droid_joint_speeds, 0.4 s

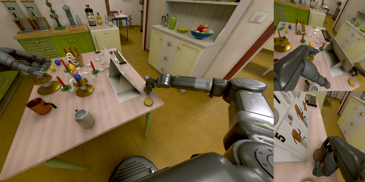R joints 77 59 -92 104 -133 46 -97, 537 -238 31, 8 34 -94, 97 -24 0, 26, tips 16 19 106, 16 76 107, 6 43 68, -10 40 61, -21 40 55. L joints 63 58 -20 115 85 -82 77, 454 214 360, 9 -77 -63, -98 -19 9, 96, tips 15 12 123, 21 -106 124, 4 -106 125, -13 -107 122, -28 -104 102. Torso joints 313. Base. Camera 83 -23 540, 66 -20 -72, -29 -96 1

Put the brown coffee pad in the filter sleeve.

[0.13, 0.32, 0.12, 0.66, 0.27, 0.14, -0.05, 0.77, 0.000, 0.000, 0.000, 0.000, 0.000, 0.000, 0.000, 0.003, -0.002, 0.000, 0.000, 0.000, 0.000, 0.000, 0.000, 0.00, 0.00, 0.00, 0.00, 0.00, 0.00, 0.00, 0.00, 0.000, 0.000, 0.000, 0.000, 0.000, 0.000, 0.000, 0.000, 0.000, 0.000, 0.000, 0.000, 0.000, 0.000, 0.000, 0.000, 0.000, 0.000, 0.000]
